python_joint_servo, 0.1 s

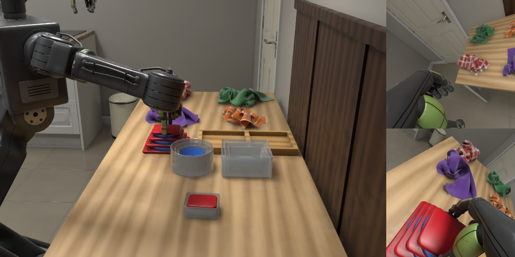R joints 67 60 -86 117 64 -44 14, 431 -159 74, 0 1 -100, 67 74 0, 90, tips 15 -6 125, 24 98 125, 7 100 126, -10 40 66, -21 39 60. L joints 118 75 -69 107 91 -102 32, 398 371 445, 0 0 -100, -100 0 0, 55, tips 15 -12 124, 21 -82 126, 4 -82 125, -12 -83 122, -27 -84 109. Torso joints 429. Base. Camera -322 -1259 591, 58 73 -37, 78 -62 0
right.servo_j([1.178, 1.048, -1.509, 2.046, 1.116, -0.774, 0.250])
right.gripper.move(0.090)
right.move_thumb(0.015, -0.006, 0.125)
right.move_index(0.024, 0.098, 0.125)
right.move_middle(0.007, 0.100, 0.126)
right.move_ring(-0.010, 0.040, 0.066)
right.move_little(-0.021, 0.039, 0.060)
left.servo_j([2.051, 1.306, -1.208, 1.870, 1.591, -1.779, 0.558])
left.gripper.move(0.055)
left.move_thumb(0.015, -0.012, 0.124)
left.move_index(0.021, -0.082, 0.126)
left.move_middle(0.004, -0.082, 0.125)
left.move_ring(-0.012, -0.083, 0.122)
left.move_little(-0.027, -0.084, 0.109)
torso.move(0.429)
base.move(0.000, 0.000, 0.000)

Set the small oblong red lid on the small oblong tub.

right.servo_j([1.169, 1.045, -1.512, 2.039, 1.108, -0.766, 0.248])
right.gripper.move(0.071)
right.move_thumb(0.015, -0.001, 0.125)
right.move_index(0.024, 0.093, 0.125)
right.move_middle(0.007, 0.094, 0.126)
left.move_middle(0.004, -0.081, 0.125)
left.move_little(-0.028, -0.085, 0.109)
